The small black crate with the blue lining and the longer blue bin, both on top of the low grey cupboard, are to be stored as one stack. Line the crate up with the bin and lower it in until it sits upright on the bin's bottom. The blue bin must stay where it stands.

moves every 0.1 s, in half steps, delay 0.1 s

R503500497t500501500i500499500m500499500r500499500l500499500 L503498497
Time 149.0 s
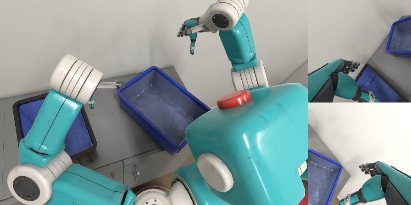C556 R536579358500600500464500593063t510492581i514569582m503570583r492570580l481569568e578581331 L474591316500600500536500407064t510508581i514431582m503430583r492430580l481431568e463595268

R498502495502498501500t500512501i500488501m500488500r500488500l500491504
R489504489502492501500t500512501 L502498496
R476508479504486502500t500506500i500495500m500490500r500490500l500492503e496500500 L498498495500498500500e496494494
R464512472506480502500t500503500i500497500m500496500e496498498 L496498494e499490487
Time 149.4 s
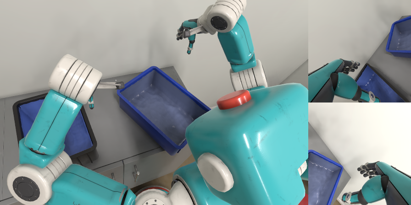C556 R534580357500600501460499592046t510503582i514559583m503559583r492559580l481561571e578582331 L474591316500600500537500407064t510508581i514431582m503430583r492430580l481431568e463595268

R455516467507476503500t500503500i500499500m500499500e494500500 L496496494500498500500e495492491
R446522463507470503500t501514500i500492500m500497500e492504499 L497496492500498500500e499494493
R441526459507466503500t500506500i500499500m500498500e486504498 L495496491500496500500e497494490
R439528458507464503500t501516497i500493499m500495499 L493496491e497494490
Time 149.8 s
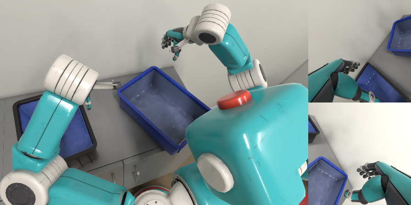C556 R523584350498600506444494582036t510510583i514555583m503556583r492557581l481558572e577581331 L472591315500600500538500408064t510508581i514431582m503430583r492430580l481431568e462593265

R441528459509464504500t499494500i500502500m500501500 L493494491500496500500e498494488
R441530459509464504500i500502500 L493494491502496501500e498492488
R445532460509464504500 L491492490502496501500e498494488
R447532461509464506500t500495500 L490492487499494502500e498494488
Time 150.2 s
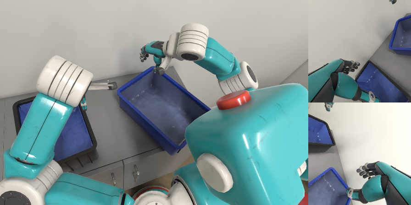C556 R509590342494599511424488564038t510508582i514556583m503556583r492557581l481558572e572584330 L470590313500600500541500409064t510508581i514431582m503430583r492430580l481431568e461591262

R448534464509464506500 L490492487499494502500e499492491
R450536464509466504500 L489494485500494500500e499492487
R450536464509466504500 L489492485500494500500
R452536465509464504500 L487492484500494500500
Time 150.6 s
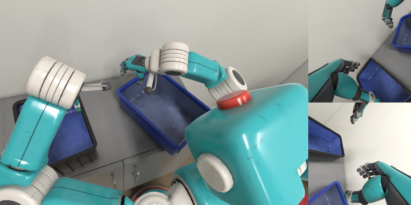C556 R497597335488598516411482542041t510505582i514556583m503557583r492557581l481558572e566590330 L467589310500600500545500411064t510508581i514431582m503430583r492430580l481431568e461590259

R454538469509464504500 L489492485500494500500
R456540469509464504500 L489492485500494500500e500492485
R458542470509464504500 L491492485e500492485
R458542470509464504500e477516488 L493494486500496500500e498496488
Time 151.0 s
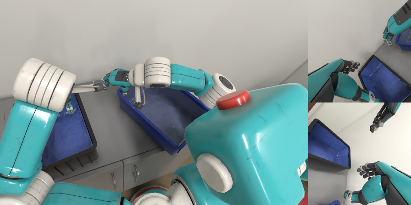C556 R487606329481597518404478516041t510505582i514556583m503557583r492557581l481558572e561595328 L464587308500600500549500413064t510508581i514431582m503430583r492430580l481431568e460589256

R460544471509464504500e481504488 L492494488500496500500e500498494
R462544472509464504500e481498488 L494494489500496500500e500498496
R466546473509466504500e476500486 L496494490500496500500
R467546476509466504500e473502482 L496494490500496500500
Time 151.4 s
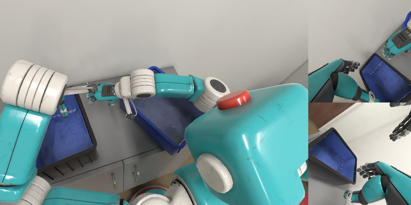C556 R477615323474595519404476489041t510505582i514556583m503557583r492557581l481558572e556597325 L462586305500600500551500414064t510508581i514431582m503430583r492430580l481431568e460588254

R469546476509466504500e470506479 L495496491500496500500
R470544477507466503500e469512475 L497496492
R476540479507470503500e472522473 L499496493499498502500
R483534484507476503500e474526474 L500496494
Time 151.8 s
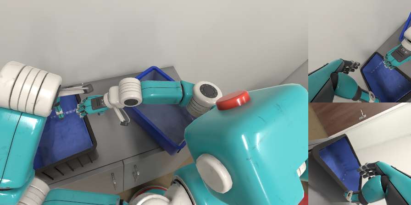C556 R471624319469593518409475467041t510505582i514556583m503557583r492557581l481558572e551598321 L460585304501600500553500415064t510508581i514431582m503430583r492430580l481431568e460588253

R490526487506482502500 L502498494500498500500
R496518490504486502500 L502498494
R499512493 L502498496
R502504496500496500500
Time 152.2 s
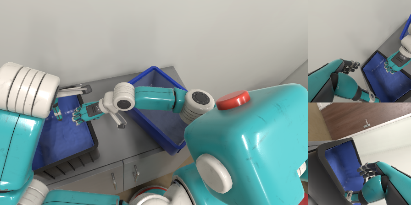C556 R467631317464592516415476453041t510505582i514556583m503557583r492557581l481558572e547602318 L460585303500600500554500416064t510508581i514431582m503430583r492430580l481431568e460588252

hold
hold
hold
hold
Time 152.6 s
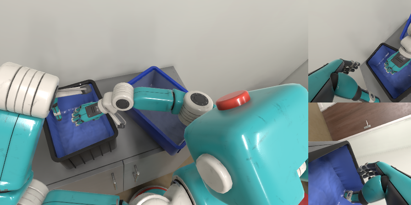C556 R466631317464592516416476452041t510505582i514556583m503557583r492557581l481558572e546603317 L459585303500600500554500416064t510508581i514431582m503430583r492430580l481431568e460588252

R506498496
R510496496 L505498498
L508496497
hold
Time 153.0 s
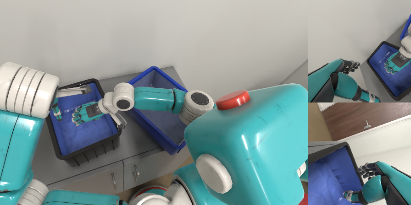C556 R467631317464592516416476452041t510505582i514556583m503557583r492557581l481558572e547603317 L460585303500600500554499416064t510508581i514431582m503430583r492430580l481431568e460587252

R506498496
hold
hold
R517498507
R530498516
